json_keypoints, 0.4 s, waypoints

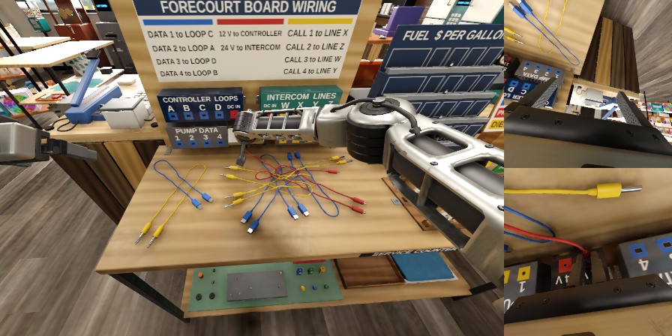R 683 -63 68, 66 -5 -75, 7 100 0, 13. L 445 330 240, 64 0 -77, 0 100 0, 110. Base. Head -8 43. Camera 122 -11 469, 73 -10 -68, -13 -99 0
{"right": {"points": [603.7, -57.4, 158.0, 681.9, -79.2, 68.2, 684.2, -46.7, 68.2]}, "left": {"points": [367.9, 329.9, 331.7, 445.0, 394.7, 239.7, 445.2, 264.7, 240.1]}, "base": [0.0, 0.0, 0.000], "head": [-0.135, 0.750]}

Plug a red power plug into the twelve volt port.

{"right": {"points": [620.6, -58.0, 156.7, 700.6, -73.8, 68.2, 702.0, -53.9, 68.2]}, "left": {"points": [368.2, 329.9, 331.6, 445.3, 394.7, 239.5, 445.4, 264.7, 240.0]}, "base": [-0.4, 0.0, 0.000], "head": [-0.135, 0.747]}
